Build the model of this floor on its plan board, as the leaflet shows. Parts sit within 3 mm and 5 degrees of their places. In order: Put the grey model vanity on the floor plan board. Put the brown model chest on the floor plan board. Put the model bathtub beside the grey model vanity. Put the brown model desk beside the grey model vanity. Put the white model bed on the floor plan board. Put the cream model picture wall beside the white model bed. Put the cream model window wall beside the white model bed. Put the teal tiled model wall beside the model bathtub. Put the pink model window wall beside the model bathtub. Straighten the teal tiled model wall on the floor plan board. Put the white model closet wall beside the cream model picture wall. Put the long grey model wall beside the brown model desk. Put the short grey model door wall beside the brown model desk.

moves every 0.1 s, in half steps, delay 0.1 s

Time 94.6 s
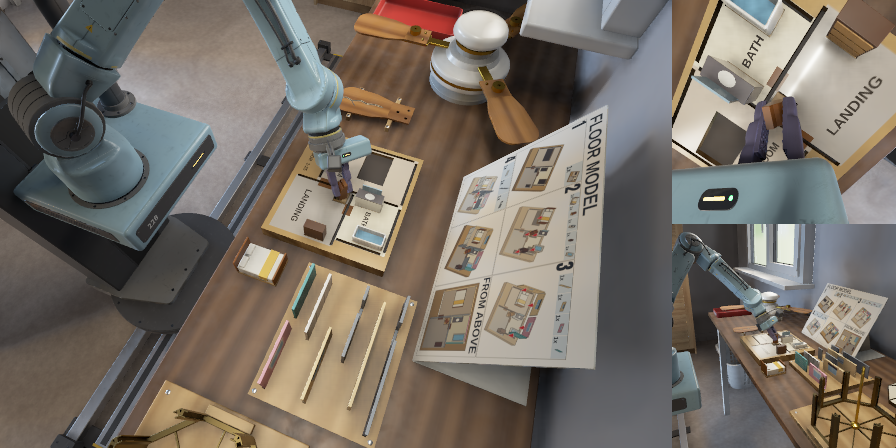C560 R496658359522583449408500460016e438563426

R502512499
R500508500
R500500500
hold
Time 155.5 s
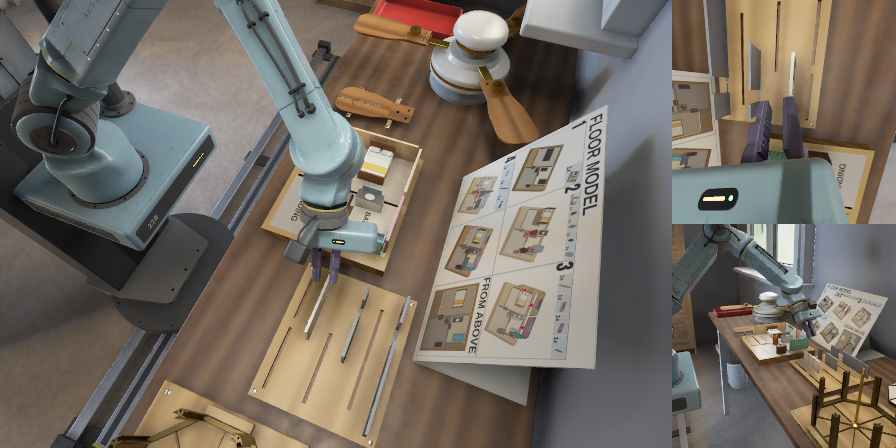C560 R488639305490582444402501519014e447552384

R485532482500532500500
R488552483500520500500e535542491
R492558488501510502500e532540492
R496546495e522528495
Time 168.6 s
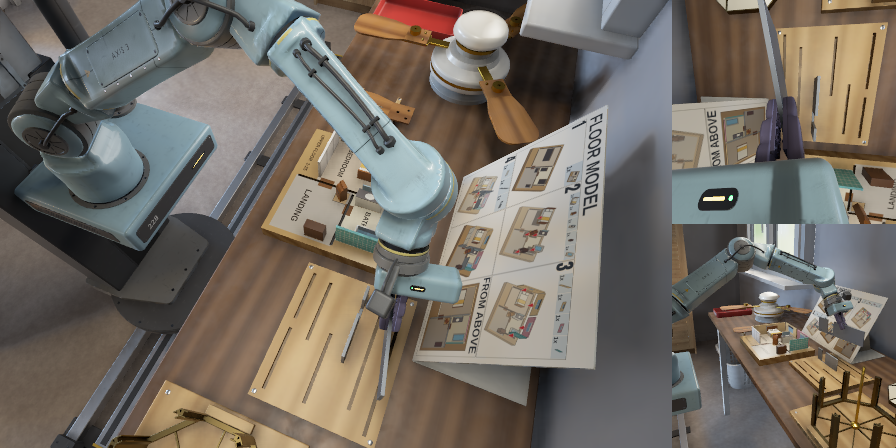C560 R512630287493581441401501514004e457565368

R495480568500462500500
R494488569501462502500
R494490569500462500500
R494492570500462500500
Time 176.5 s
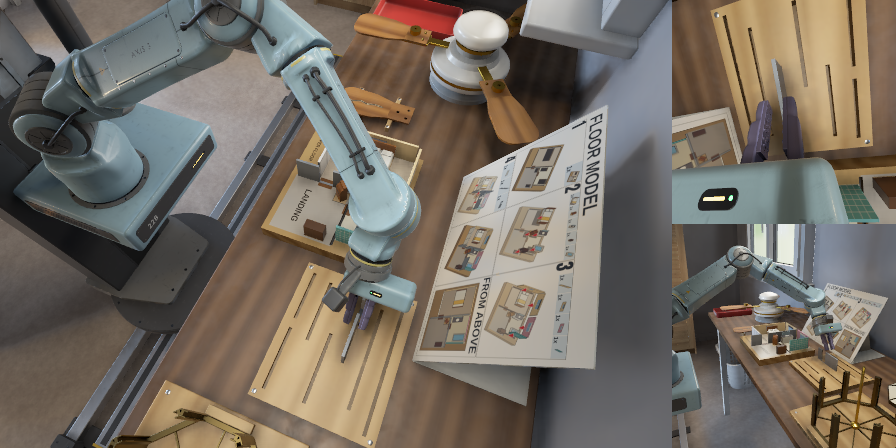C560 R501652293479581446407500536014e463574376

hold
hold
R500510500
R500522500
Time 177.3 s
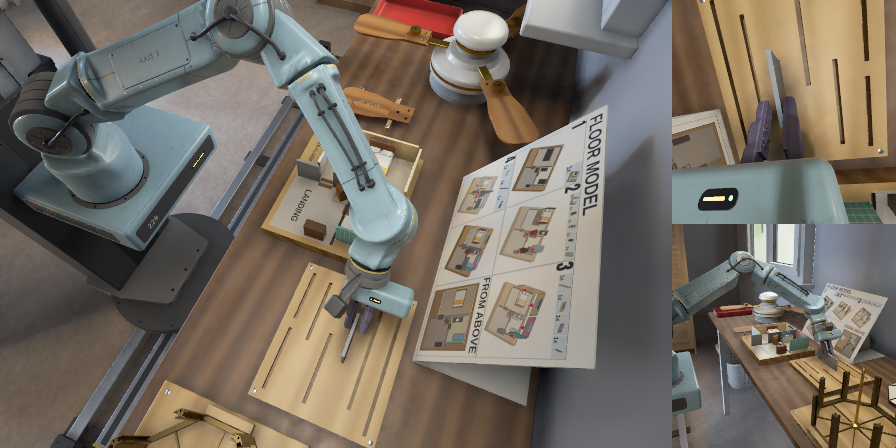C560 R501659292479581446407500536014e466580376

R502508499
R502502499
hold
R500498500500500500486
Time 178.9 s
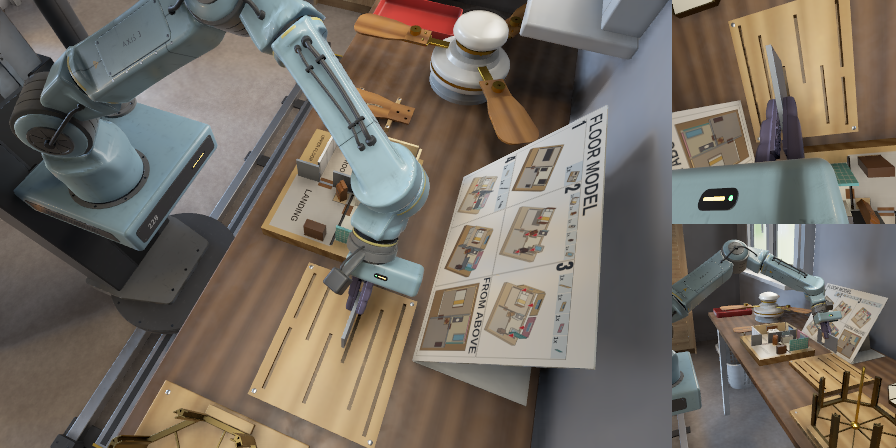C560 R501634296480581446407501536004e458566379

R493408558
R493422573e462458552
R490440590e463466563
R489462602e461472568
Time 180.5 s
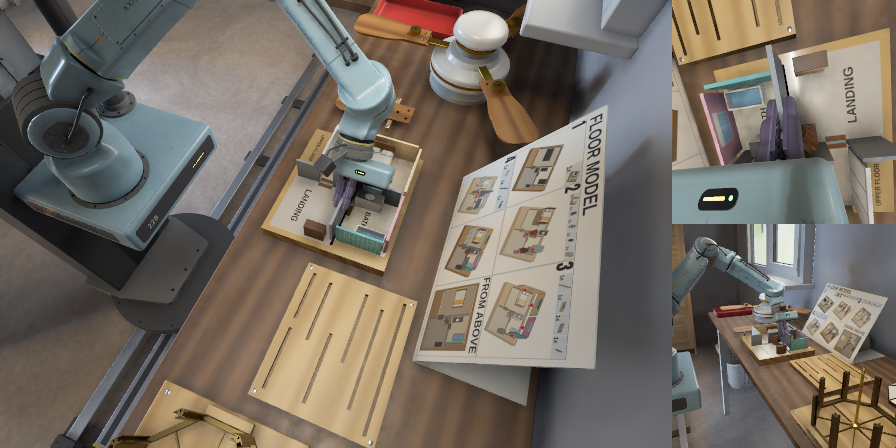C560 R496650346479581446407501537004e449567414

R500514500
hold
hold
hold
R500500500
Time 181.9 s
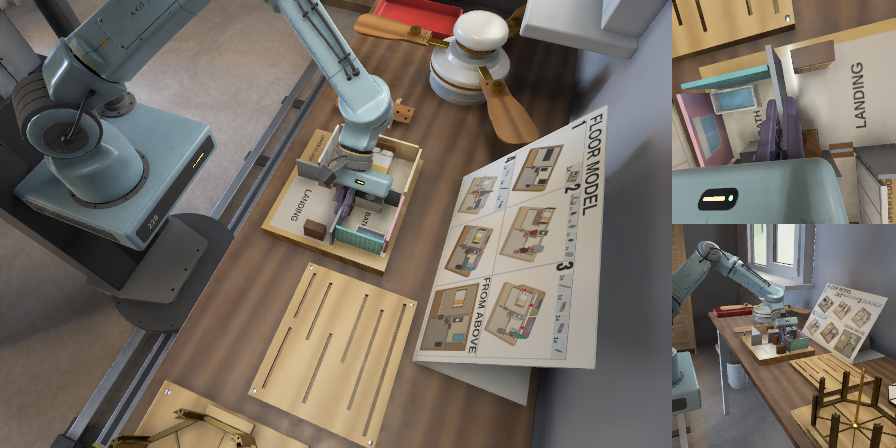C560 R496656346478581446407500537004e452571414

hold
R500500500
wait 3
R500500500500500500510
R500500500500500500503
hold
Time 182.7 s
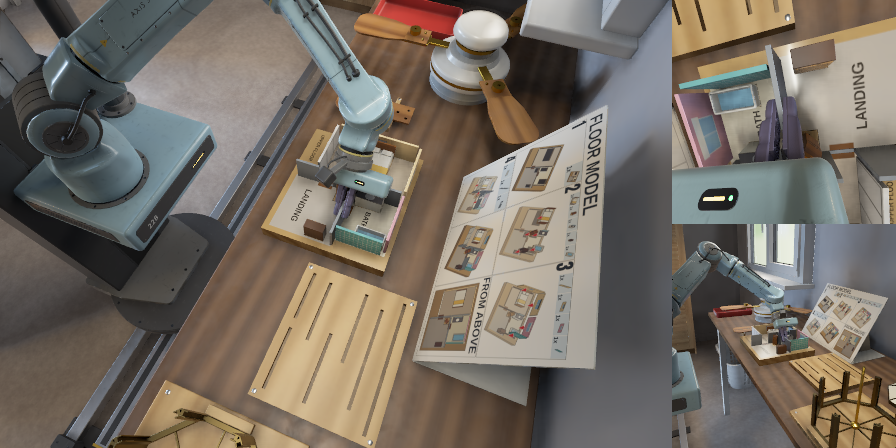C560 R496656346478581446407500537008e452571414

hold
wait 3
R498502501
R498498501
R498484501
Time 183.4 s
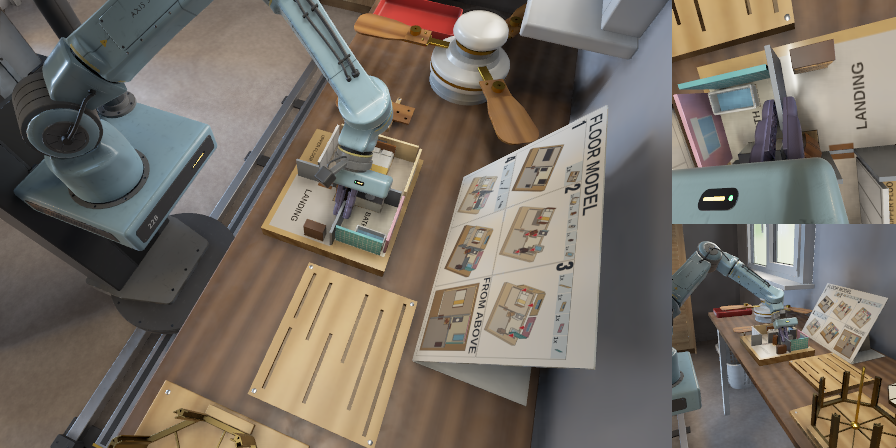C560 R496656346478581446407500537008e452571414

R500468500
R500450500
R494434501500500500540
R481420502500500500540e461452502
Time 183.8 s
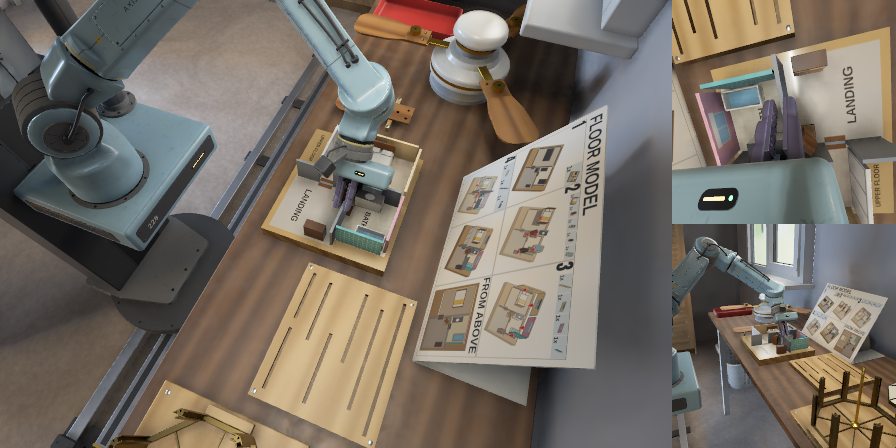C560 R496648346479581446407500536008e449567414

R466418507500500500540e449446510
R444428512500500500540
R425442514500500500540
R413458517
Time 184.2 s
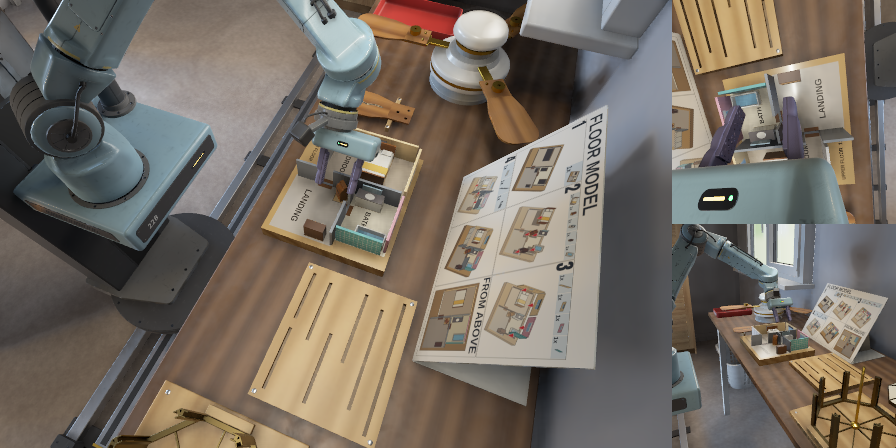C560 R487631348479581446407500536053e438555415

R415470516499500503500e428454515
R423480515e436464514
R438486513e447472509
R454490510e461480506
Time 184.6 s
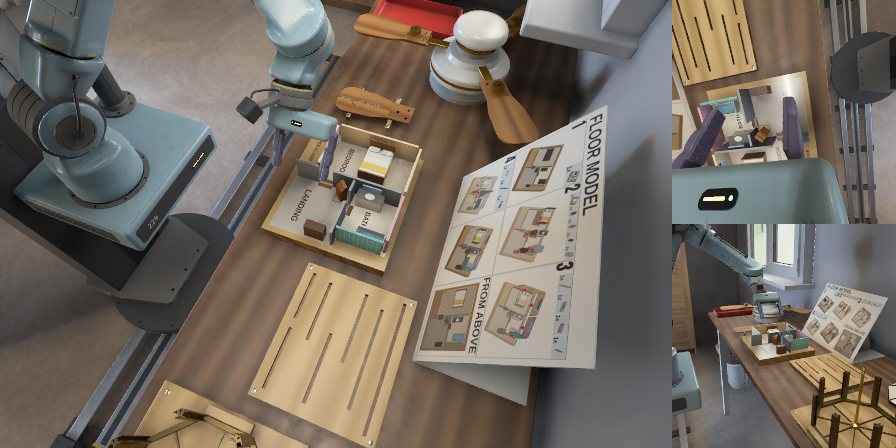C560 R468625352479581446407500536072e420542418

R472494506
hold
R497500499
hold
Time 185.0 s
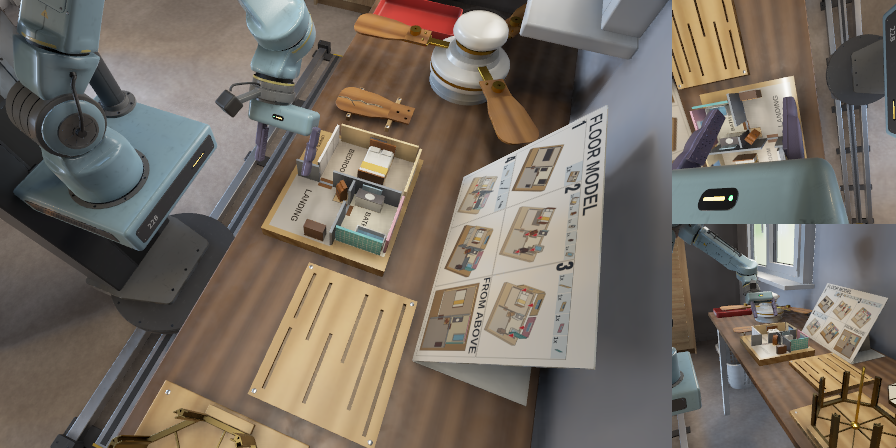C560 R464624353479581445407500536072e417540419

hold
hold
hold
hold
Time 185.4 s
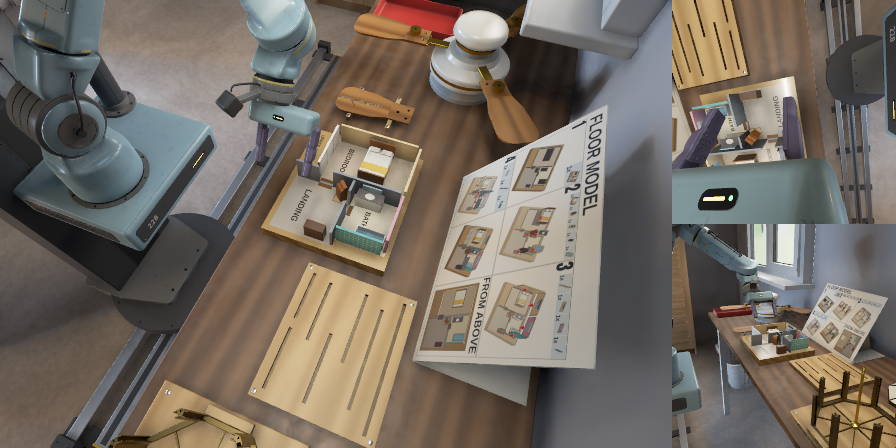C560 R464624352478581445407500536072e417541419

hold
hold
hold
hold
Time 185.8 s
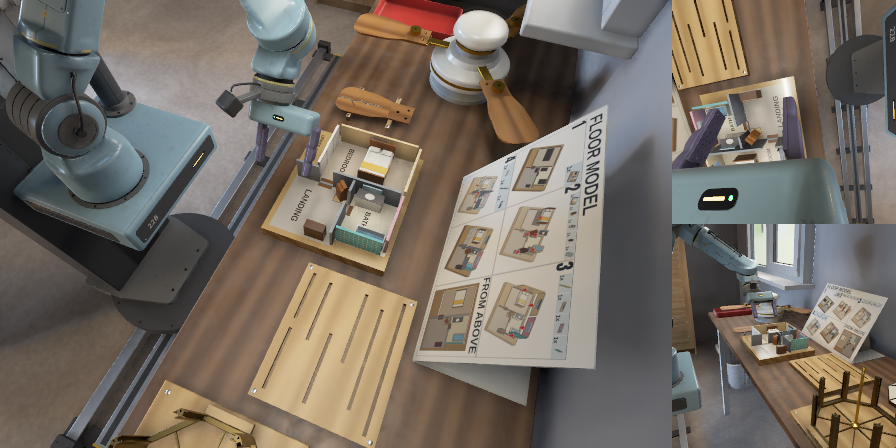C560 R464624352478581445407500536072e417541419

done
